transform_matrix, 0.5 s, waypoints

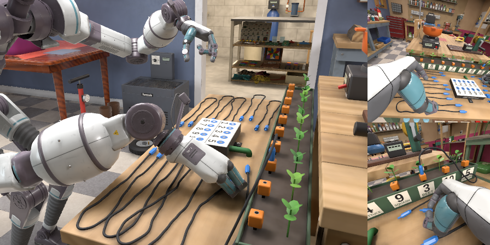R 952 -218 0, 39 52 -76, 81 -59 1, 0, tips 25 42 133, 27 68 135, 9 54 88. L 694 286 196, 17 -62 -77, -96 -27 0, 50, tips 22 -10 153, 21 -106 155, 9 -54 93. Base. Camera 1084 -857 409, -35 86 -37, 93 37 0
right matrix: 0.447 0.807 0.386 0.952 0.619 -0.591 0.518 -0.218 0.646 0.008 -0.763 0.000; gripper: 0.000; thumb: 0.025 0.042 0.133; index: 0.027 0.068 0.135; middle: 0.009 0.054 0.088
left matrix: 0.203 -0.964 0.174 0.694 -0.740 -0.267 -0.617 0.286 0.642 -0.004 -0.767 0.196; gripper: 0.050; thumb: 0.022 -0.010 0.153; index: 0.021 -0.106 0.155; middle: 0.009 -0.054 0.093
base: 0.000 0.000 0.000

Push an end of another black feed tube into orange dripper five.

right matrix: 0.447 0.806 0.387 0.952 0.619 -0.591 0.516 -0.219 0.645 0.008 -0.764 0.018; thumb: 0.025 0.047 0.131; index: 0.029 0.063 0.133; middle: 0.009 0.054 0.080
left matrix: 0.203 -0.964 0.174 0.694 -0.740 -0.267 -0.617 0.286 0.641 -0.003 -0.767 0.195
